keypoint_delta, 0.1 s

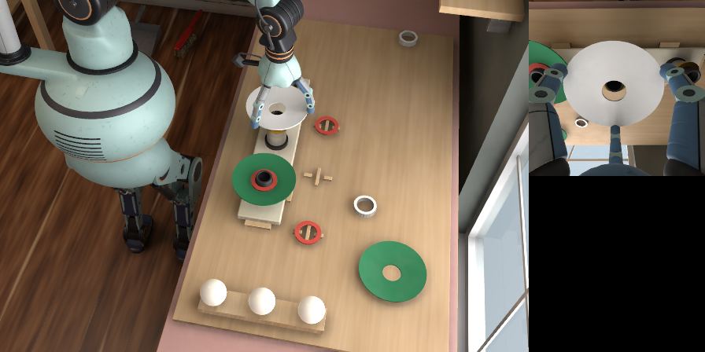R 25 1023 946, 0 100 0, 66 0 75, 137, tips 0 -81 146, 66 34 148, -65 34 148. Base. Camera 1187, -1 81 59, 100 1 0

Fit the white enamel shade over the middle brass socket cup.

R499509499510498511490500488t501514503i485489503m514492503 B500500500
